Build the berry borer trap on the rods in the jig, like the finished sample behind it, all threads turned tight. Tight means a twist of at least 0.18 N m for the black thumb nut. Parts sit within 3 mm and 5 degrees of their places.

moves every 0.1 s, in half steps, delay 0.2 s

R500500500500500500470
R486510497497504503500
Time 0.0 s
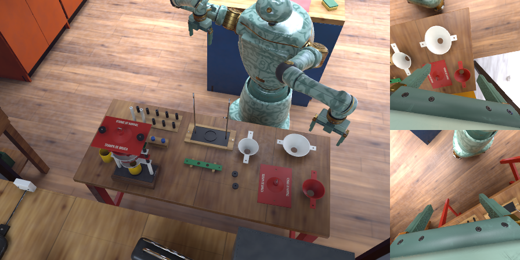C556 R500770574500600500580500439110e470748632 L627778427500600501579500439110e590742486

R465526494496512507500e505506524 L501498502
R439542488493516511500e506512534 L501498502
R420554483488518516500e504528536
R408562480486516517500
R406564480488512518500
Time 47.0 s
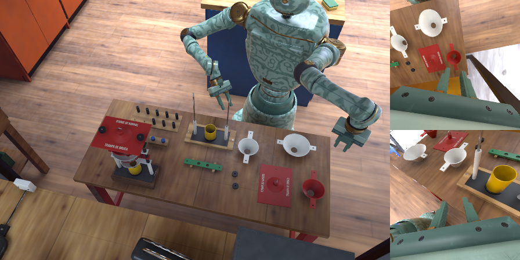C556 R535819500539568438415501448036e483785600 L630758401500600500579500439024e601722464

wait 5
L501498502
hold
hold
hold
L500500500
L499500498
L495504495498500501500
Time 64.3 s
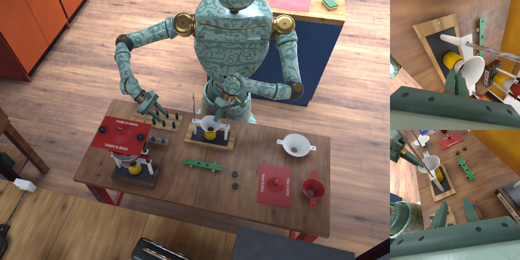C556 R456802471566568469457501410036e404762560 L516814476462584461441446440004e608782496

hold
R497502505500496502500 L505486505
R489510512501488504500 L514468511
R479518518503480507500 L525460514e519484496
R474524525504472509500 L538464513
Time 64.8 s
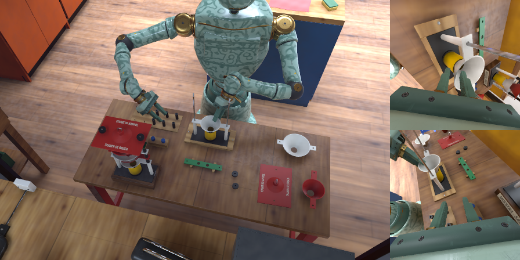C556 R455803472566569470459500409036e404762560 L517813477462584461441446439024e608782495

R471528528504468509500 L556474505
R469528528504468511500 L578488494
R468530529502468511500 L592496487
R466528529501468513500 L598500486
R466530529501466513500 L598500486
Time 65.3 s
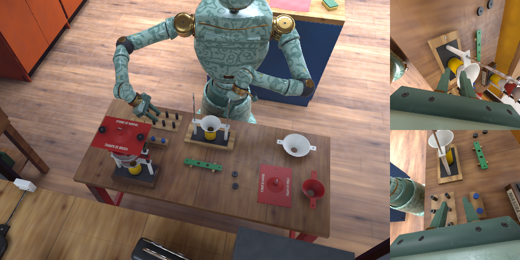C556 R447810478566575490484500401036e405763557 L532806478462584461442446440024e621778496

R466530529501466513500 L600500487
R465528527499468512500 L600500485
R465528527497468512500 L600500487
R470526524498472510500 L598500486
R477520519500478508500 L598500486
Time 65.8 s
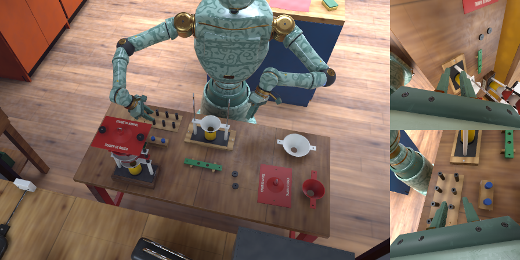C556 R438818485557582508515500401036e406763554 L559806473462584461441446440024e647775509

R485510511499486506500 L585500487
R494504507 L566500491
L541498493
R500500500 L519498498
hold
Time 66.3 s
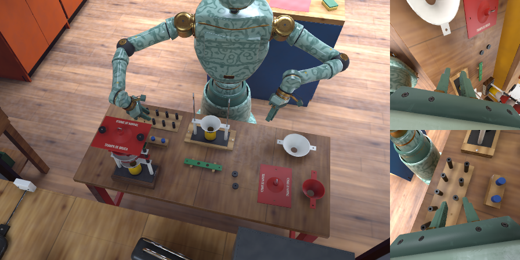C556 R433822489551584515529499404036e406763554 L581807470463584461441446440024e664768525

L500500500
hold
R506510501
R513530505
R517542506
R517542506
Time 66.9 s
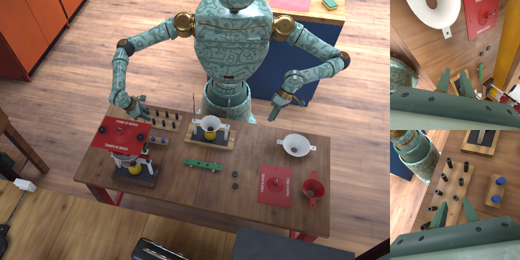C556 R434823489551584515529499404036e406764553 L582807470463584461441446440024e665767527

R517538506
R515534506
R512524503
R506510501
hold
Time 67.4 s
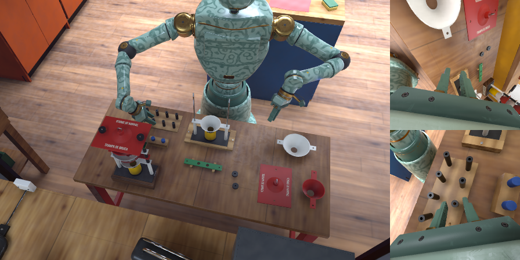C556 R438834490552584515529500404036e407768553 L582807470463584461441446440024e665767527

hold
hold
R500500500500498500474
hold
hold
hold
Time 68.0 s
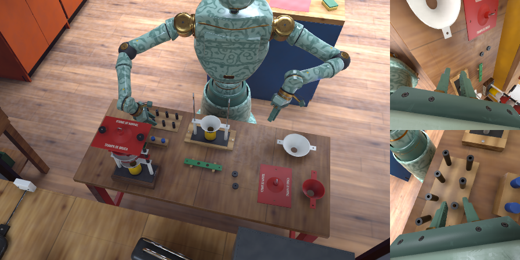C556 R439835490552584515529499404028e407769553 L582807470463584461441446440024e665767527

R500486502500502500500
R500464500500504500494
R509438498500506500504
R522418493500510500500
R538410488500512500500
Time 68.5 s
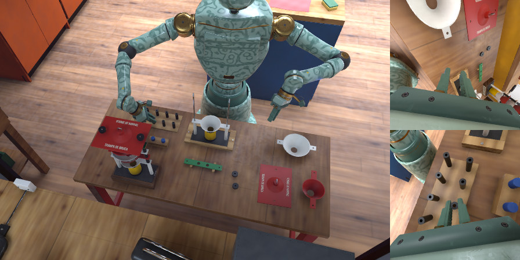C556 R439832490552584515528500404015e407767554 L582807470463584461441446440024e665767527

R549412485500514500500
R558416483500516498500
R560418481500516498500
R560418481500516498500
R560418481500516500500
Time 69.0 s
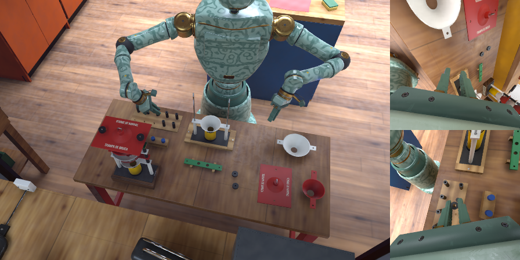C556 R449809487552585508516500401015e405761555 L582807470463584461441446440024e665767527

R562418480500516500500
R560418479500516500500
R560418481500516498500
R558418481499516498500
R558416481498516500500
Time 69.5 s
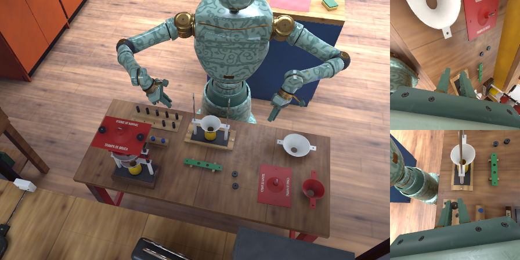C556 R466787482553585501501500400015e408759546 L582807470463584461441446440024e665767527

R558416483500516500500
R558416483500516500500
R556416482500516498500
R549426485500514498500
R538444488498512500500
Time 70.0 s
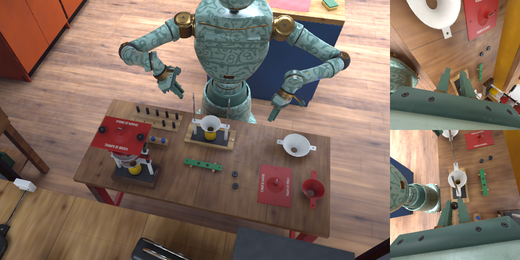C556 R481764477552585493486500401015e414753533 L582807470463584461441446440024e665767527

R524464493498508500500
hold
R502496500
hold
hold
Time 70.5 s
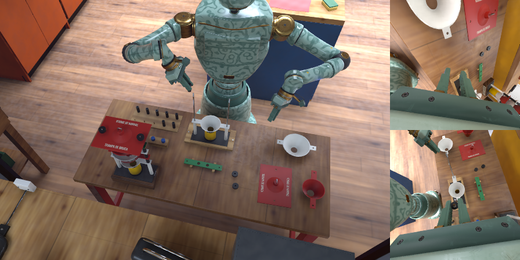C556 R490751474552585488477500403015e420746525 L582807470463584461441446440024e665767527

R513500499
R521500497
R521506499
R513510499
R504510501
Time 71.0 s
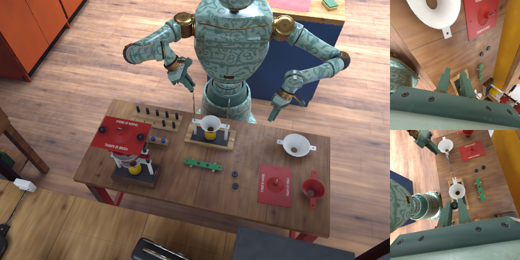C556 R493751473552585488477500403015e422746523 L582807470463584461441446440024e665767527

R500510500
R500512500
R500514502
R500510502
hold
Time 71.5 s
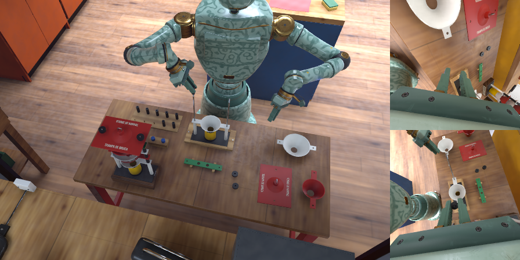C556 R494755473552585488477500403015e422748523 L582807470463584461441446440024e665767527

hold
hold
R501524502
R500552502
R500568500
R500578500
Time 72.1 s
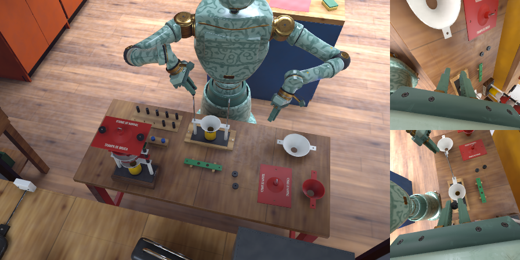C556 R494758473552585488477500403015e421750524 L582807470463584461441446440024e665767527

R500576500
R500576502
R500578502
R500576502
R500576502
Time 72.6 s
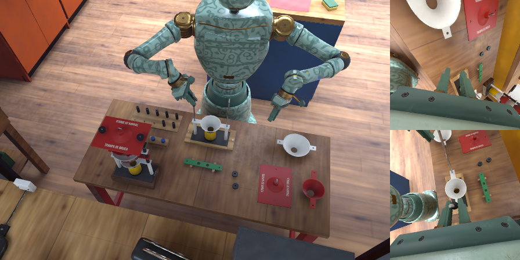C556 R494778473552584488477500403015e419761528 L582807470463584461441446440024e665767527

R500576502
R500570500
R500562500
R500544502
R500526502
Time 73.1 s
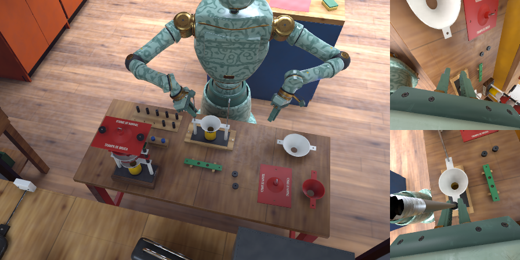C556 R494799473552584488477500403015e418770533 L582807470463584461441446440024e665767527

R498510500
hold
R500500502
hold
R500500502500500500522
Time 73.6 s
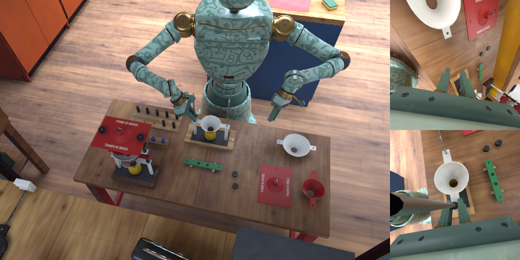C556 R494805473553584488477500403015e418773534 L582807470463584461441446440024e665767527

hold
hold
hold
R498496501
R485484505
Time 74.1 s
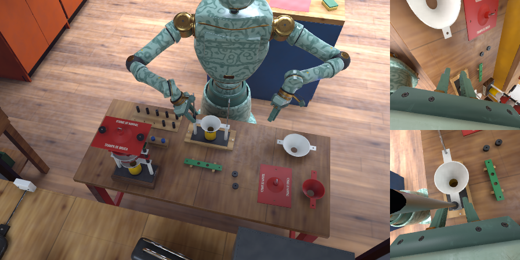C556 R494806473552584488477500403037e418773535 L582807470463584461441446440024e665767527

R470470507
R460470511500498500500
R456480512500494500500
R451506515500490500500
R446532518500488500500
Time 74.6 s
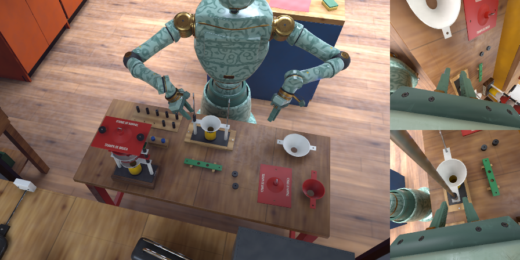C556 R487800475553584488478500402037e415770537 L582807470463584461441446440024e665767527

R440550521500484500500
R433560523502482500500
R430562526502480500500
R432560525500480500500
R444550520500484502500
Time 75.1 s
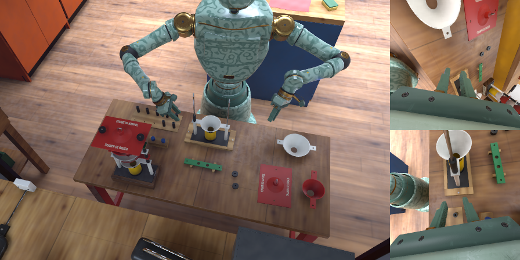C556 R471812480554584496492500400037e409769547 L582807470463584461441446440024e665767527

R459536515500488502500
R479518509
R493506503500498500500
hold
R500498500
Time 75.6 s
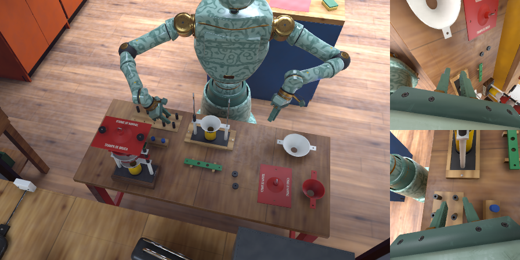C556 R460822484554584501503500400037e407769553 L582807470463584461441446440024e665767527

R502500500
R510518502
R518538502
R520544501
R518540500
R516536502
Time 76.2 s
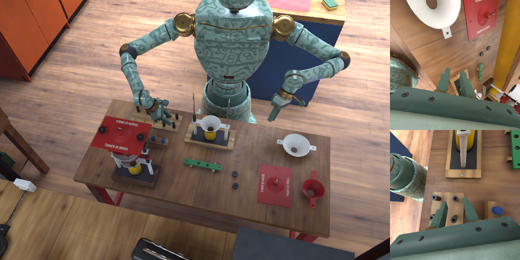C556 R462826484554584502503500400037e408771552 L582807470463584461441446440024e665767527

R514530501
R508518502
hold
R501500502
hold
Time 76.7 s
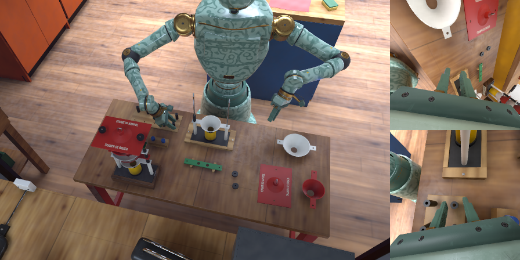C556 R466835484554584502503500400037e410775551 L582807470463584461441446440024e665767527

R500498500500500500474
hold
hold
hold
R500496500
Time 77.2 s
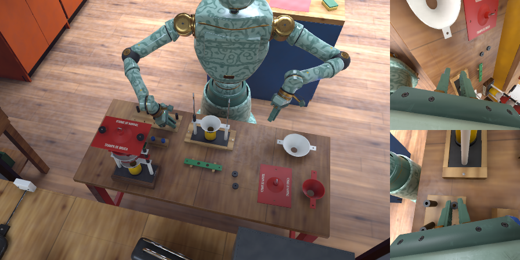C556 R466835484554584502503500400015e410775551 L582807470463584461441446440024e665767527

R502476500500502500495
R504450501
R509424504500506500500
R519406507500512500500
R535402510500514500500
R547406511500516500500
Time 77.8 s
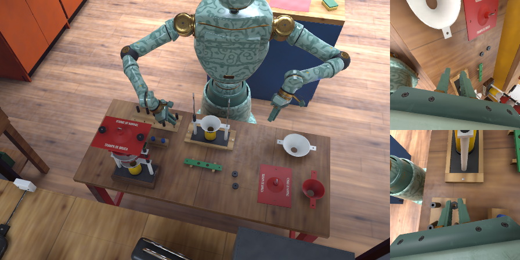C556 R467825484554584500500500400015e409771552 L582807470463584461441446440024e665767527

R555410511500518500500
R559412512500518498500
R564416509500518498500
R568420506500520498500
R569422502500520500500
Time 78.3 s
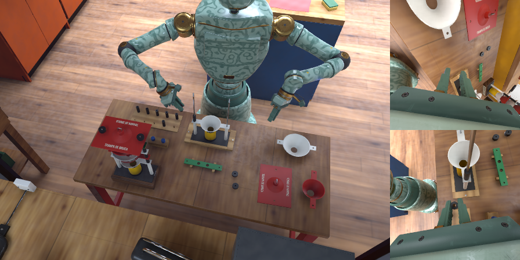C556 R479800487553585492485500401015e407765550 L582807470463584461441446440024e665767527

R572424499500520500500
R574424491500522498500
R576426485500524498500
R575430477500524500500
R573432470500526500500
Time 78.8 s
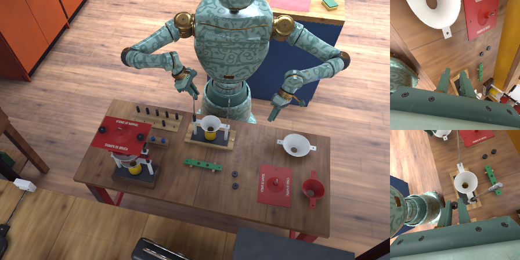C556 R498779487550585482466500406015e415762534 L582807470463584461441446440024e665767527

R573434462498526500500
R571436453498526500500
R566442446498526500500
R561448443499526498500
R549458448499522498500
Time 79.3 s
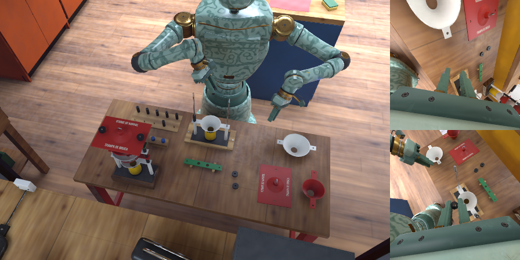C556 R518761478544585472445500416015e433750513 L582807470463584461441446440024e665767527

R534472459498516500500
R518486477
hold
hold
hold
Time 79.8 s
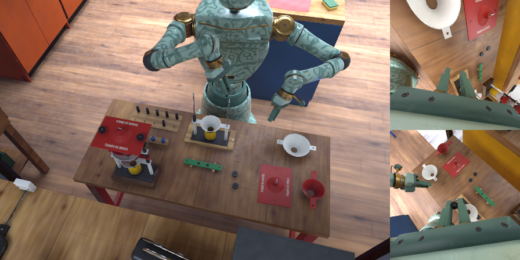C556 R530752466538585464432500427015e447741505 L582807470463584461441446440024e665767527

R508498494
R517500488
R517506490
R510510494
R502510499
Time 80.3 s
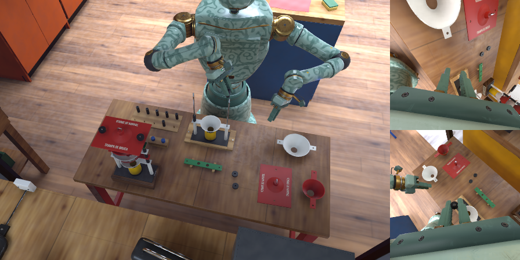C556 R532752465539585464432500427015e449741504 L582807470463584461441446440024e665767527

R500510500
R500514500
R500514502
R500510502
hold
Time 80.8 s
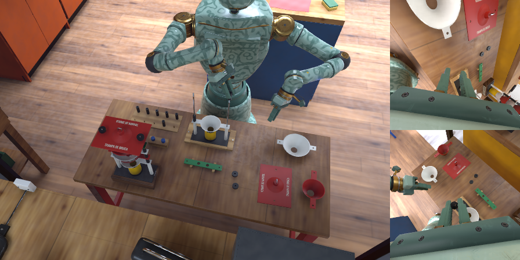C556 R533755464539585464432500427015e450743504 L582807470463584461441446440024e665767527

hold
hold
R500524502
R500550502
R500568500e493552503
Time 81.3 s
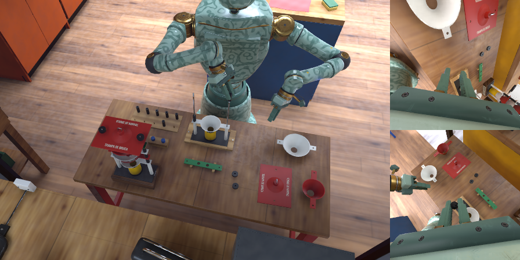C556 R533757464539585464432500427015e449744504 L582807470463584461441446440024e665767527

R500576500e493558504
R498578501e492554506
R498578501500500500504
R500576502
R500576502
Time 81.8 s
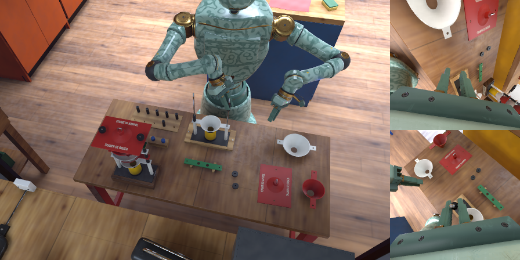C556 R533776464539585464432500427015e447756505 L582807470463584461441446440024e665767527

R500576502
R500576502
R500570500
R500562500
R500544502
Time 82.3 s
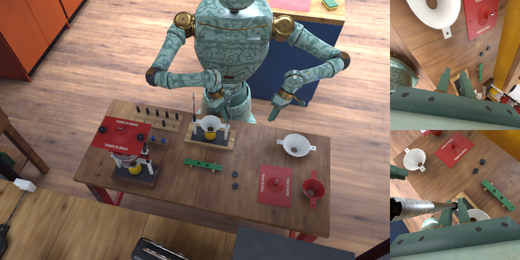C556 R533797464539585464432501427014e445769509 L582807470463584461441446440024e665767527

R500526502
R500512502
hold
hold
R500502502500500502522
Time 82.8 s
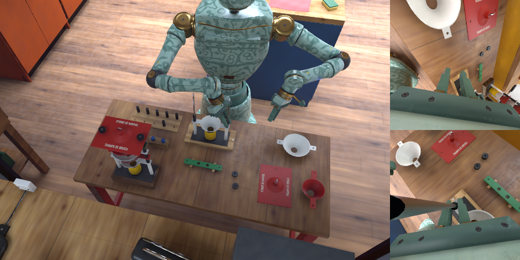C556 R533805464539585464432500427014e445775511 L582807470463584461441446440024e665767527

hold
R500500500500500500500
hold
R497494503 L500500498500498500500
R486482515 L508504483500490500500
R475466527 L519508465500480500500
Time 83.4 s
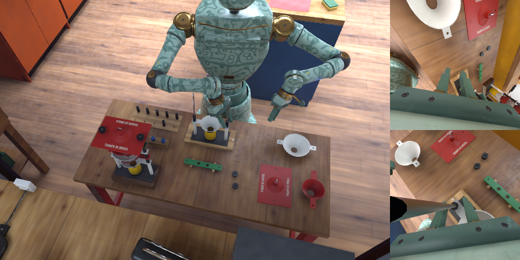C556 R533805464539585464432500427036e445775511 L582807470463584461441446440024e665767527

R476454548 L524512450500470500500
R485446564 L529516439500464500500
R494442579500498500500 L534518434500462500500
R498440588502496500500e488472499 L534516434500462500500
R484438585502492500500 L534516434500462500500
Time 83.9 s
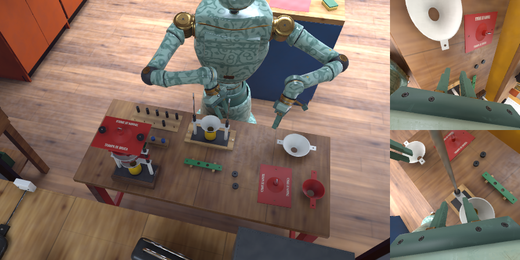C556 R528796473539585464432500427036e439770513 L587810459471584455455446428024e663769524

R462434573502486500500 L534516434499462498500
R435440550500482500500 L534518434499460498500
R413450527500478500500 L534516434500460500500
R402462505502476500500 L534516434500460500500
R398472490502476500500 L534516434498462500500
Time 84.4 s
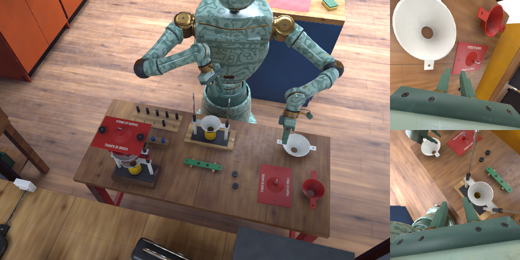C556 R520780492542584467439500421036e429762517 L596814441489585448483447417024e656773517

R396482479502478500500 L536518437498462500500
R395488475500478500500 L536516437500462500500
R396494471500478500500 L534516436500460498500
R396496469500478500500 L534516436499460498500
R396500469500480502500 L534516436498462500500
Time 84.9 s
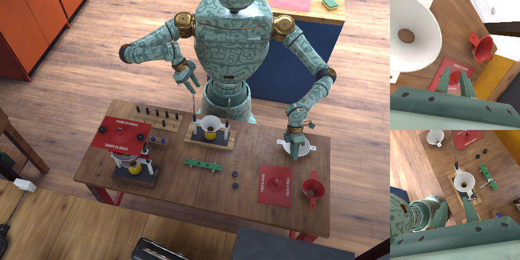C556 R493773490548584477457500410036e411758539 L605820423507585448513447416024e646776509

R400500472500480502500 L533514438498464500500
R416500480500482502500 L526512451500468500500
R439500488500486500500 L519508465500476500500
R470500497 L510504482498488500500
R490500500500498502500
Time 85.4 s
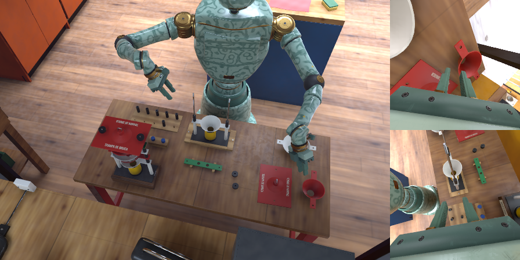C556 R466773482552584486475500403036e406755550 L613824407525585454540448425024e630775498

L502498500
R502498500
hold
hold
L506512493
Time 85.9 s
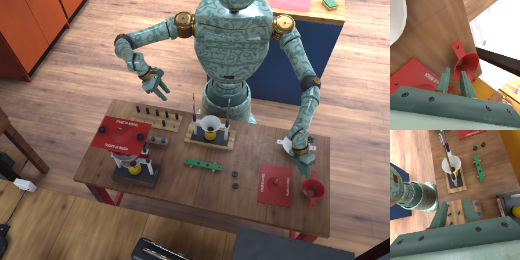C556 R462773481552585488478500403036e406754550 L615825404527585455544447428024e626775497

L510526486
L508532483
L510530486
L509526488
L507522487
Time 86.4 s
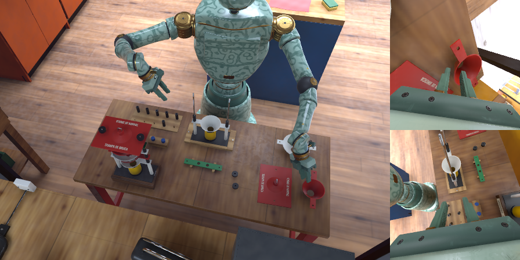C556 R462773481552585488478500403036e406754550 L616831401527585455544447427024e623775496

L504512493
hold
hold
L502498500500500500476
hold
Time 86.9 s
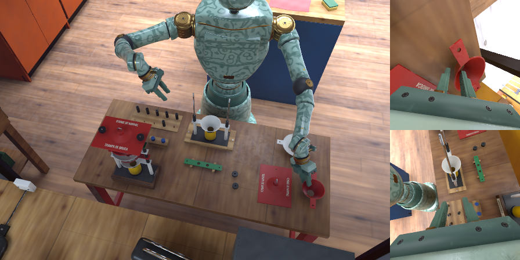C556 R462773481552585488478500403036e406754550 L618835399527585455544447427024e617775494

hold
hold
L500494502
L495474505500506500500
L486450509500512500500
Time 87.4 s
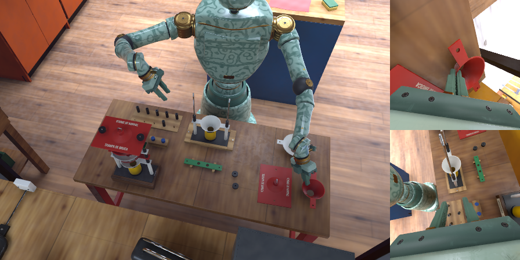C556 R462773481552585488478500403036e406754550 L618834399527585455544447427002e617775494

L463440524500522500500
L439444539500530500500
L424452552500534500500
L416460558500536500500e539500518
L412464559502536500500
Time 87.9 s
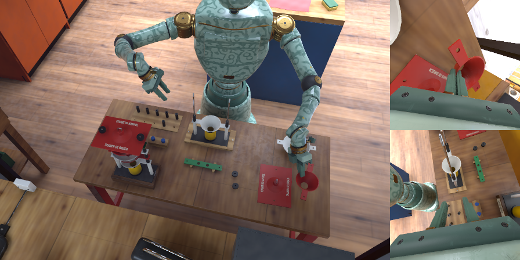C556 R462773481552585488478500403036e406754550 L608822406519585450530447421002e628775498

L409464561502536500500
L411464561502536500500
L411462561502536500500
L412460559500536500500
L415460556500536502500
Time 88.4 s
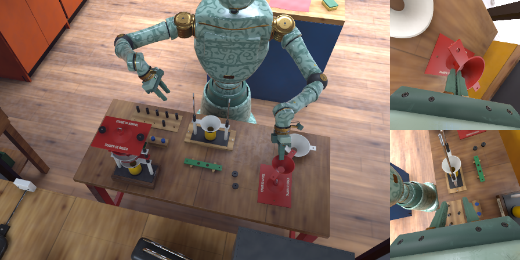C556 R462773481552585488478500403036e406754550 L585812422502585447503447415002e635775501

L432466545501530502500
L451474534502522500500
L471486520500512500500
hold
L500500502500502500500
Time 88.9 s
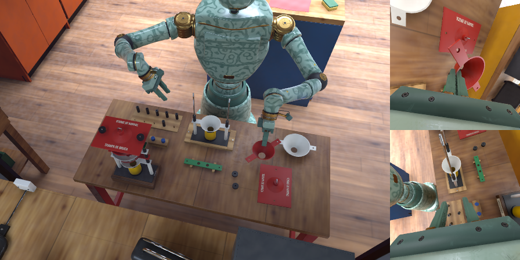C556 R462773481552585488478500403036e406754550 L568803434488585448481447417002e634773500

hold
hold
R500498502 L500496500
R500488502e502494500 L500486500e502484500
R501470504498500500500e503478503 L500468502e501464506
R501454504e505460505 L501450502e498450510
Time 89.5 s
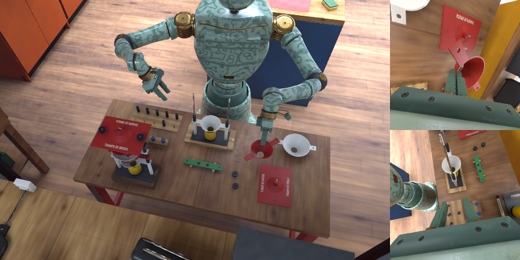C556 R462773481552585488478500403036e406754550 L567803434487585448480447418002e634773500

R499446504e506452501 L501442504e496446509
R500450500e506456499 L500450502e496452509
R500458498e506458501 L500458500e496456509
R500464500e505460503 L500464500e495460511
R500470500e505462503 L500472500e493464513
